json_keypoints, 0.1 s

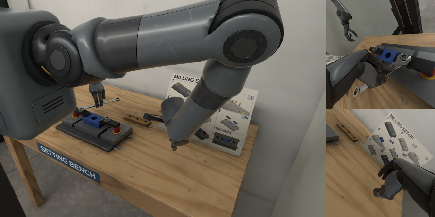R 360 -340 139, 0 -1 -100, 100 0 0, 39, tips 17 19 123, 26 75 125, 6 74 125, -13 40 67. L 555 164 104, 0 -4 -100, 59 80 -3, 14, tips 17 -30 123, 25 -61 125, 6 -61 124, -14 -43 56. Base. Camera -251 -511 637, 82 31 -49, 36 -93 2
{"right": {"points": [359.9, -339.9, 259.3, 330.7, -340.4, 139.3, 389.5, -340.6, 139.4], "thumb": [16.8, 19.1, 123.5], "index": [26.1, 74.6, 124.5], "middle": [5.6, 74.2, 124.9], "ring": [-13.1, 40.3, 66.6]}, "left": {"points": [555.2, 169.0, 224.0, 565.2, 177.9, 103.5, 544.9, 150.4, 104.7], "thumb": [17.1, -30.2, 123.2], "index": [24.8, -60.8, 124.6], "middle": [5.6, -61.1, 124.1], "ring": [-13.6, -43.0, 56.0]}, "base": [0.0, 0.0, 0.000]}

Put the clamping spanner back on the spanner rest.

{"right": {"points": [359.6, -340.7, 259.2, 330.3, -341.2, 139.1, 389.3, -341.4, 139.3], "thumb": [16.9, 19.2, 123.5], "index": [25.7, 75.2, 124.4], "ring": [-13.2, 40.3, 66.1]}, "left": {"points": [553.7, 165.8, 224.8, 559.5, 168.9, 104.6, 547.5, 153.0, 105.3], "thumb": [18.6, -45.8, 118.3], "index": [23.8, -52.7, 121.5], "middle": [5.6, -55.4, 121.7], "ring": [-13.4, -42.6, 56.4]}}
